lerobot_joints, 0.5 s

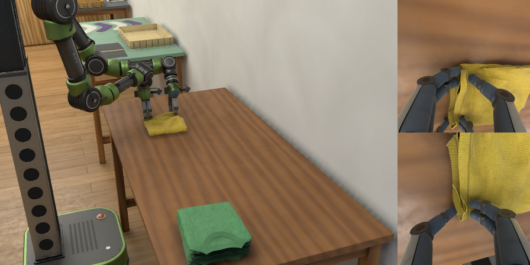R joints -36 5 92 24 -77 128, 426 62 21, 2 -15 -99, -6 -99 15, 23, tips 0 -21 145, 12 19 146, -12 18 146. L joints -9 18 72 50 -88 93, 558 41 21, -3 -17 -99, -7 -98 17, 14, tips 0 17 145, 12 -13 147, -12 -15 147. Torso joints 671. Base. Camera 62 -1904 876, 27 86 -43, 95 -31 -3
{"right_j1.pos": -36.1, "right_j2.pos": 5.4, "right_j3.pos": 92.5, "right_j4.pos": 23.7, "right_j5.pos": -76.7, "right_j6.pos": 127.6, "right_grip.pos": 18, "right_thumb_x.pos": 0.0, "right_thumb_y.pos": -21.0, "right_thumb_z.pos": 145.5, "right_index_x.pos": 11.5, "right_index_y.pos": 19.0, "right_index_z.pos": 146.1, "right_middle_x.pos": -11.5, "right_middle_y.pos": 18.4, "right_middle_z.pos": 146.4, "left_j1.pos": -8.5, "left_j2.pos": 18.0, "left_j3.pos": 72.0, "left_j4.pos": 49.7, "left_j5.pos": -87.6, "left_j6.pos": 93.4, "left_grip.pos": 11, "left_thumb_x.pos": 0.0, "left_thumb_y.pos": 17.1, "left_thumb_z.pos": 145.3, "left_index_x.pos": 11.5, "left_index_y.pos": -13.4, "left_index_z.pos": 147.0, "left_middle_x.pos": -11.5, "left_middle_y.pos": -14.9, "left_middle_z.pos": 146.9, "t1.pos": 670.9, "forward.pos": 0.0, "left.pos": 0.0, "turn_left.pos": 0.0}

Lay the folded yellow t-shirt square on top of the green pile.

{"right_j1.pos": -36.5, "right_j2.pos": 5.7, "right_j3.pos": 92.2, "right_j4.pos": 21.2, "right_j5.pos": -78.6, "right_j6.pos": 128.5, "right_grip.pos": 0, "right_thumb_x.pos": 0.0, "right_thumb_y.pos": -11.9, "right_thumb_z.pos": 145.9, "right_index_x.pos": 11.5, "right_index_y.pos": 11.8, "right_index_z.pos": 147.0, "right_middle_x.pos": -11.5, "right_middle_y.pos": 10.4, "right_middle_z.pos": 146.5, "left_j1.pos": -7.8, "left_j2.pos": 18.0, "left_j3.pos": 70.7, "left_j4.pos": 52.7, "left_j5.pos": -87.2, "left_j6.pos": 91.7, "left_grip.pos": 0, "left_thumb_x.pos": 0.0, "left_thumb_y.pos": 9.0, "left_thumb_z.pos": 145.6, "left_index_x.pos": 11.5, "left_index_y.pos": -3.8, "left_index_z.pos": 146.3, "left_middle_x.pos": -11.5, "left_middle_y.pos": -4.7, "left_middle_z.pos": 146.5, "t1.pos": 670.5, "forward.pos": 0.0, "left.pos": 0.1, "turn_left.pos": 0.0}
